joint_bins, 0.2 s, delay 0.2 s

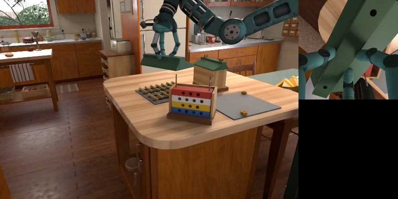R joints 48 57 73 39 -108 133, 509 -368 1224, 0 0 -100, -95 -32 0, 35, tips 0 -32 153, 20 12 151, -19 11 151. Torso joints 834. Base. Camera 902 432 1377, -34 -87 -37, -92 38 -3

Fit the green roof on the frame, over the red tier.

124 132 115 123 135 124 33 128 128 128 128 128 128 128 128 128 128 89 128 128
